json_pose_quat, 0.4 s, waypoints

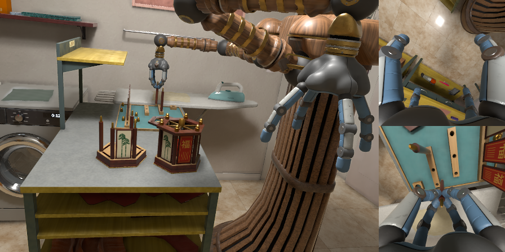R 634 -610 159, 0 1 -100, 66 -75 -1, 9, tips 0 -14 178, 14 0 178, 0 14 178, -15 0 178. L 202 654 341, 0 0 -100, 0 -100 0, 195, tips 0 110 179, 110 0 179, 0 -110 179, -110 0 179. Base. Camera 511 1218 544, -6 -94 -33, -99 2 10
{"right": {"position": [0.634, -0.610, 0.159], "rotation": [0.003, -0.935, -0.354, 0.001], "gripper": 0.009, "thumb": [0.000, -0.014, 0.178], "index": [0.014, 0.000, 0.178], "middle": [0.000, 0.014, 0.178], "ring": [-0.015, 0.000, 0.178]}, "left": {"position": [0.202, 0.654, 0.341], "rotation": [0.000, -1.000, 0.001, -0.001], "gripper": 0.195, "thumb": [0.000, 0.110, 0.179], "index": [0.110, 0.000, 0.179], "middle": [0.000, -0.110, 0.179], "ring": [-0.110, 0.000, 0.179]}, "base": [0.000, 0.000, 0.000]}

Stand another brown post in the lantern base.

{"right": {"position": [0.635, -0.593, 0.204], "gripper": 0.000, "thumb": [0.000, 0.007, 0.164], "index": [-0.018, 0.000, 0.155], "middle": [0.000, -0.018, 0.155], "ring": [0.018, 0.000, 0.155]}, "left": {"rotation": [0.000, -1.000, 0.000, -0.001]}}
